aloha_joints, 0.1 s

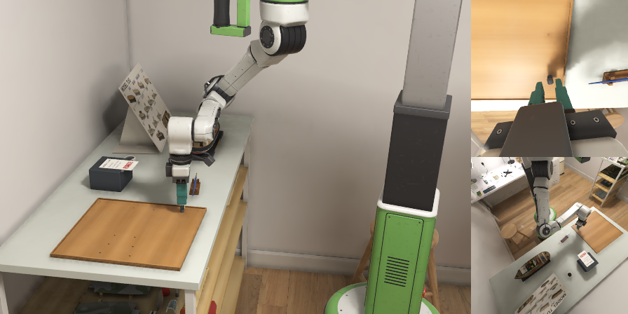R joints 33 53 -126 130 40 -92 85, 562 211 897, 0 -1 -100, 40 -92 0, 25. Torso joints 580. Base. Camera -149 1606 1692, 33 -86 -39, -93 -37 2
[0.578, 0.917, -2.193, 2.269, 0.706, -1.612, 1.484, 0.27, 0.580, 0.000, 0.000, 0.000]

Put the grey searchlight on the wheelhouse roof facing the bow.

[0.584, 0.910, -2.202, 2.255, 0.693, -1.601, 1.473, 0.27, 0.580, 0.000, 0.000, 0.000]
